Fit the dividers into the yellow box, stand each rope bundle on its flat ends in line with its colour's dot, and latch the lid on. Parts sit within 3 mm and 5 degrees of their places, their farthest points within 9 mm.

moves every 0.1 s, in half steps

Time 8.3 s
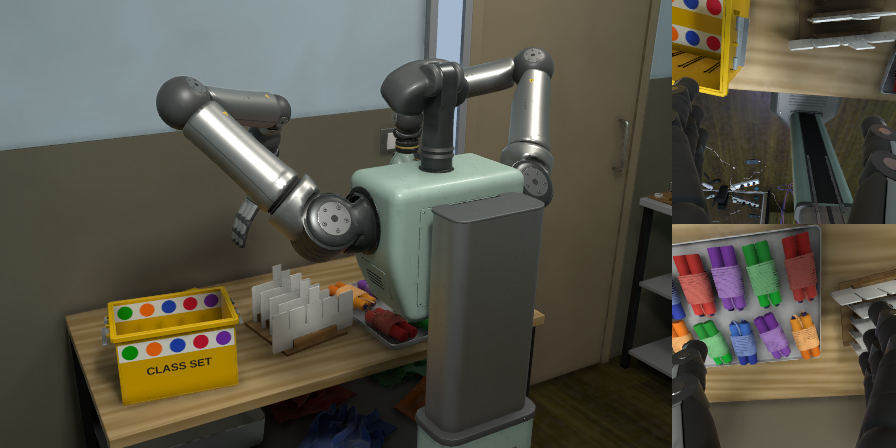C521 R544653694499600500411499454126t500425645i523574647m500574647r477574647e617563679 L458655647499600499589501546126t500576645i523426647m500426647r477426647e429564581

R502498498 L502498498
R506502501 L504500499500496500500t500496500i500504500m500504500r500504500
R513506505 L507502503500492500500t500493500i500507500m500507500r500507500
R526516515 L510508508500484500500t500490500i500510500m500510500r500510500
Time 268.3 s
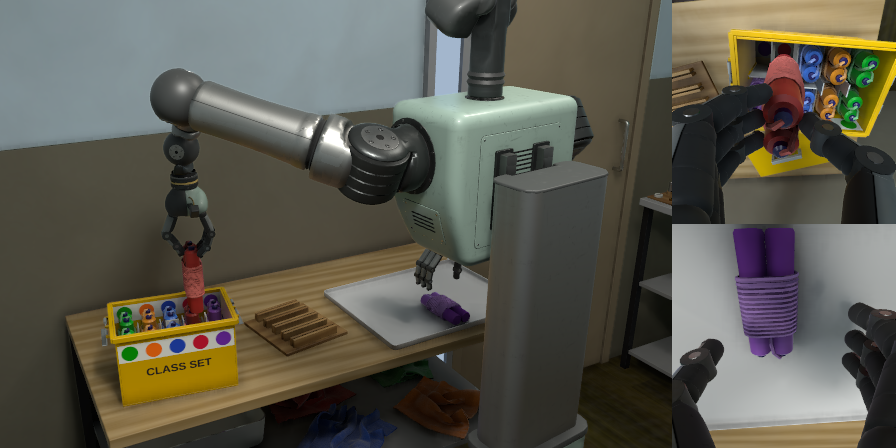C521 R572713711494600499416494446101t500439645i523559647m500558647r477558647e637612680 L417656624500600500405500469026t500521644i523482646m500477646r477478646e433557556

R520520508503510487500
R511510502503506493500
R504502499502502498500
hold
hold
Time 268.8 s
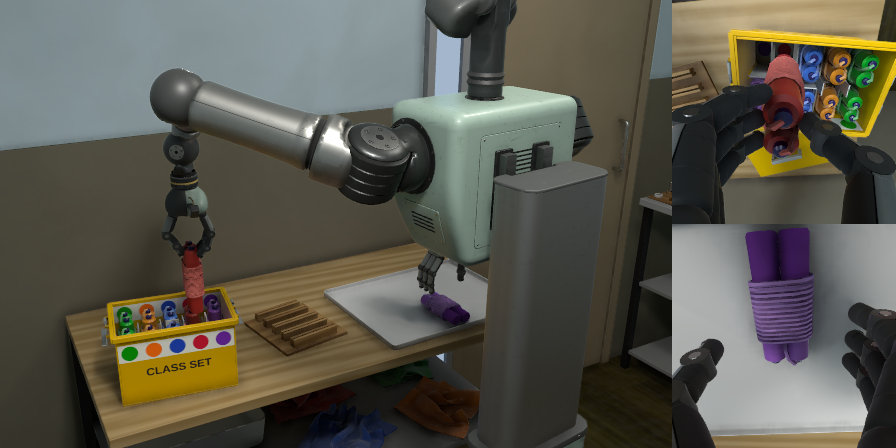C521 R575716712500600500413500451101t500439645i523559647m500558647r477559647e634613681 L417656624500600500405500469026t500521644i523482646m500477646r477478646e433557556

R501506496t500505500i500497500m500497500r500497500 L502508498
R503516495t500507500i500493500m500494500r500494500 L502520498
R505530495t500506500i500495500m500496500r500496500 L502544498500502502500e494534508
R507540494500502500500i500495500m500496500r500495500 L502562498e490550510
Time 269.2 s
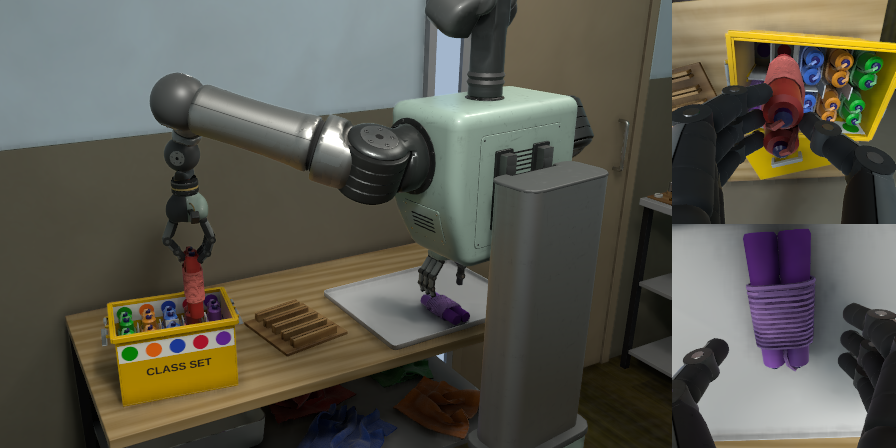C521 R575718712500600500413500451093t500444645i523554647m500555647r477555647e633615680 L417659624500600500405500469026t500521644i523482646m500477646r477478646e432561557

R507544494i500495500m500496500r500495500 L501576494e490556510
R503542495i500496500m500495500 L501578496e492560510
R501540496t500503500r500497500 L503580493e497552515
R502534498t500504500 L503578493
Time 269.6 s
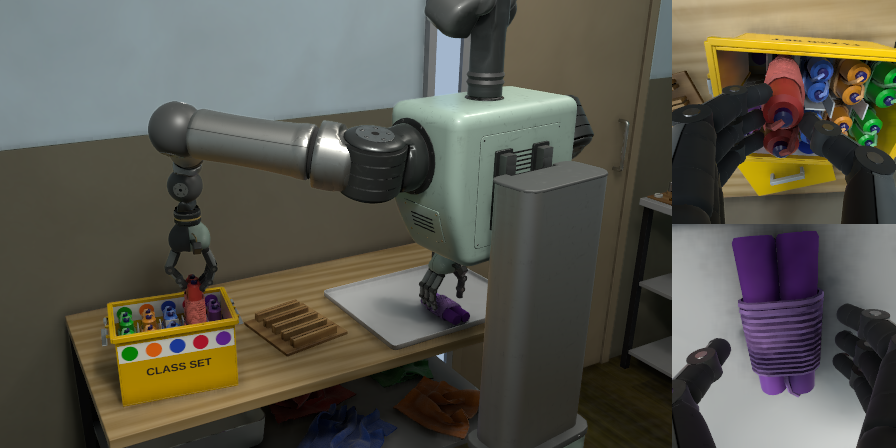C521 R576729711500600500413500451086t500446645i523550647m500550647r477550647e631619679 L417678623500600500405500469026t500521644i523482646m500477646r477478646e430573558

R503528497t500503501i500498500r500498500 L503576493
R502522498t500508501i500495500m500496500r500495500 L503576495
R502516498t500502500i500499500m500499500r500499500 L502568498
R500510500i500501500r500501500 L502558498
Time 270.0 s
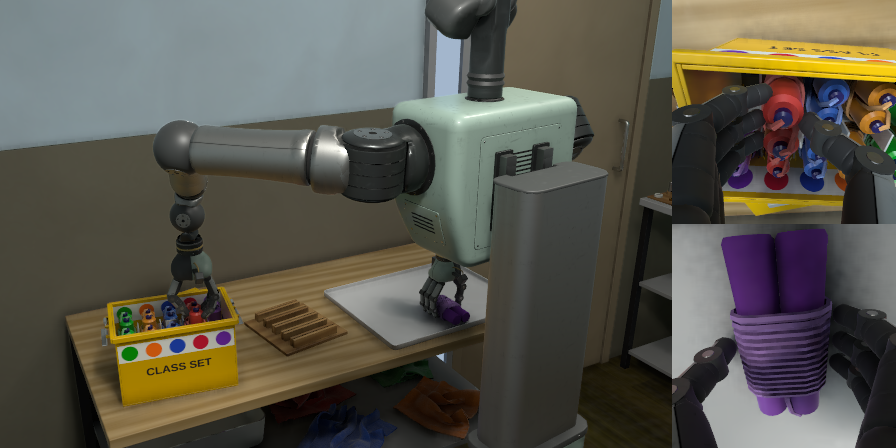C521 R576735711500600500413500451079t500451645i523547647m500547647r477547647e629622678 L417695623500600500405500469026t500521644i523482646m500477646r477478646e431582562

R500504498m500502500 L502538498
Rm500501500 L502520498
Rm500501500
hold
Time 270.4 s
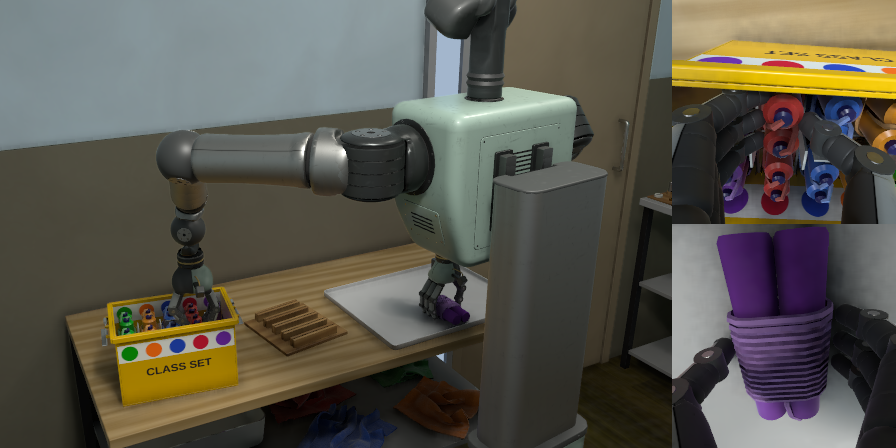C521 R576736711500600500413500451081t500450645i523548647m500549647r477549647e628623678 L417701623500600500405500469026t500521644i523482646m500477646r477478646e431586563

hold
hold
Rt500502500i500498500m500499500r500498500 L502502500502500500500
Rt500505500i500495500m500495500r500495500 L504504499
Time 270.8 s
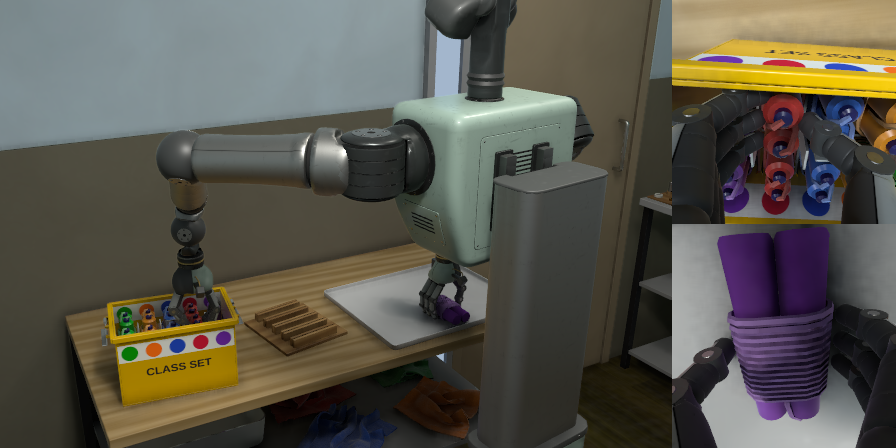C521 R576736711500600500413500451080t500450645i523548647m500548647r477548647e628623678 L417702623500600501405500469026t500521644i523482646m500477646r477478646e431586563

L503508497
Ri500495500m500495500r500495500 L503510497i500513496m500516494r500518494
Ri500495500m500495500r500495500 L502510498
Rt500497500i500495500m500495500r500495500 L502508498
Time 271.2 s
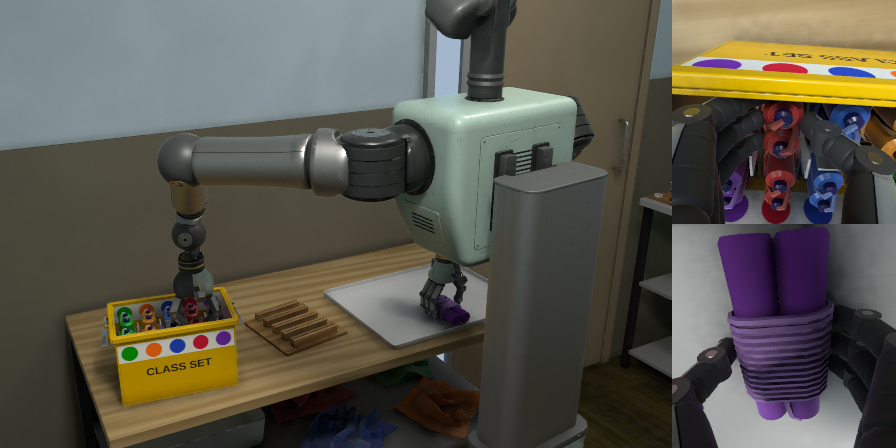C521 R576736711500600500413500451072t500453645i523543647m500543647r477543647e628623678 L417704623500600501405500470026t500521644i523482646m500478646r477478646e432587564

Ri500501500m500495500r500495500
Rt500506500i500498500m500498500r500498500
Rt500521498i500492499m500494499r500494499
Rt500532494i500485498m500488498r500488498
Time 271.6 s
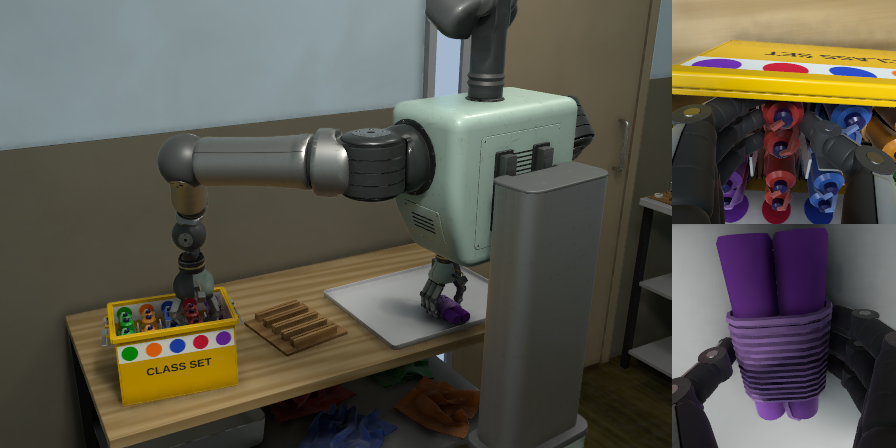C521 R576736711500600500413500451069t500455645i523542647m500541647r477541647e628623678 L417704623500600501405500470026t500521644i523482646m500478646r477478646e432588564

R500496498t500532494i500484498m500485498r500485498 Lt500480492i500510497m500512496r500513495
R502490498t500532493i500481497m500481497r500481497 Lt500493498i500503499m500504499r500505499
R502478498i500480497 Lt500501500i500499500m500499500r500499500
R497458497500498502500e510476508
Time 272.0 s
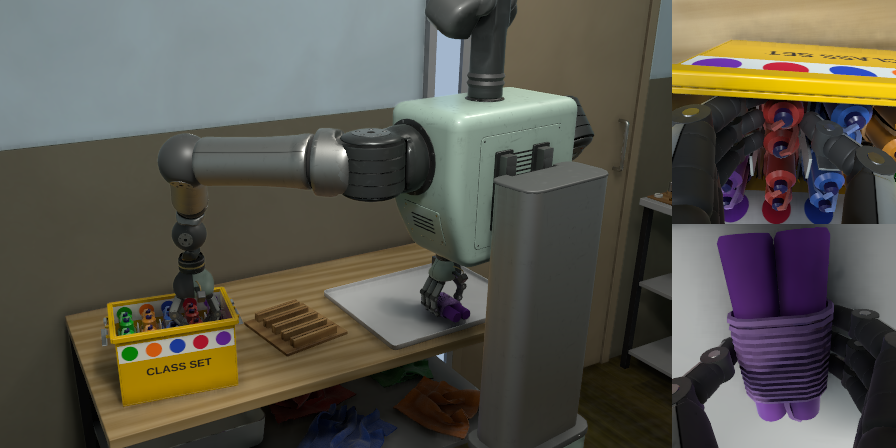C521 R576733711500600500413500451067t500456645i523541646m500541646r477541646e629622678 L417704623500600501405500470029t500523644i523481646m500476646r477477647e432588564

R491440496499496506500t500532493 Li500499500m500499500r500499500
R479430488501492514500 L501498496t500501500i500499500
R467432481501486522500 L502490498i500498500m500499500r500499500
R453436476502482528500 L502474498t500501500m500499500r500499500
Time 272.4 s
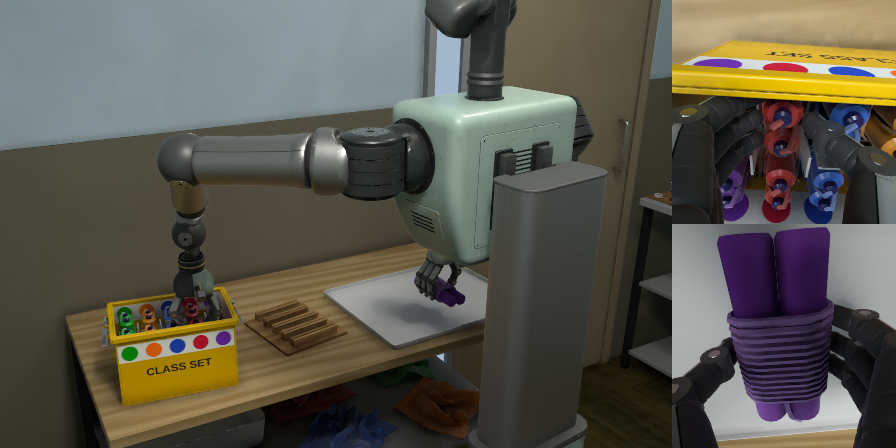C521 R570718709488599501418490444067t500456645i523541646m500541646r477541646e638615679 L417703623500600501405500470031t500524644i523479646m500475646r477476647e432587564

R444444470503480530500 L502456498500502500500t500501500i500499500
R437450467505480532500 L502438498500504500500i500499500
R433454468508480533500 L502428500500508500500t500501500i500497500
R433458466508480533500 L507426503500518500500t500501500m500501500e502454500
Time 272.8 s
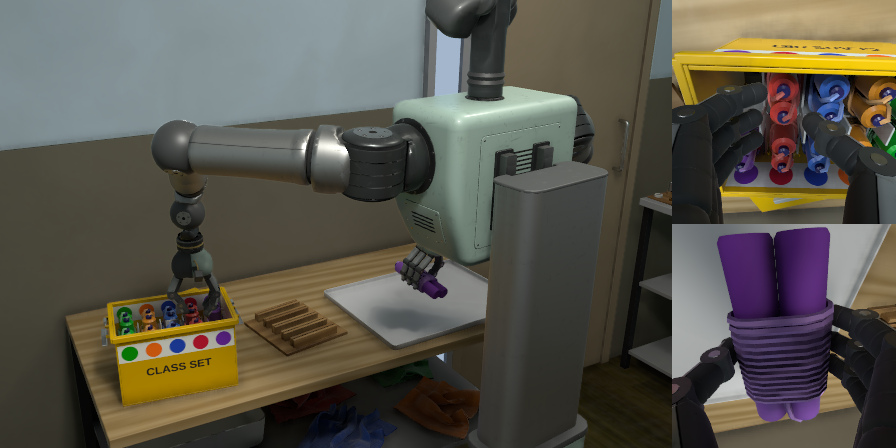C521 R555708702464593501432475432067t500456645i523541646m500541646r477541646e645612677 L417690623500600501403500474033t500525644i523477646m500475646r477475647e430580560

R433458466508480533500 L510428506500528500500t500502500
R432460464509480533500e511500493 L514434509498534500500
R433460466511482532500e507502494 L519442512498536500500i500499500e505476511
R431462466511482532500e505508495 L524446517498538500500e505486513
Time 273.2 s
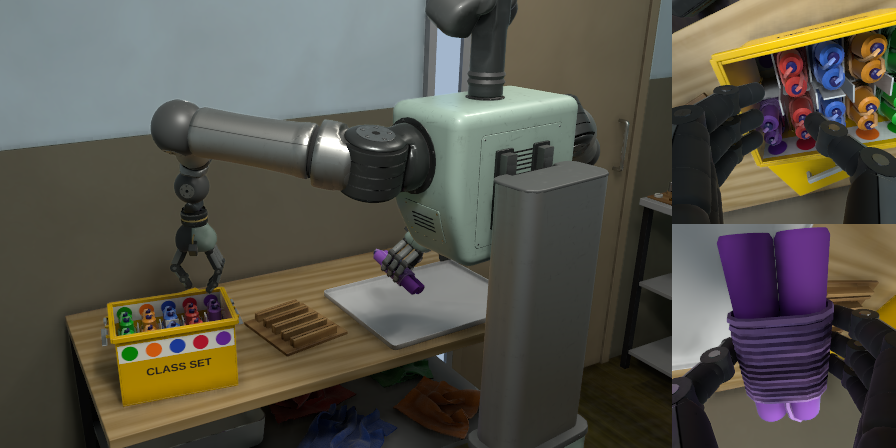C521 R539699695443582502450466420067t500456645i523541646m500541646r477541646e649612675 L421676626500600500400500500033t500526645i523476647m500475646r477475647e431571560

R433464466513484532500 L527450520498538500500
R430462464514484534500 L530452526498536500500
R430462464516484533500 L533454527498536500500
R428464465516486533500 L537456528500538500500
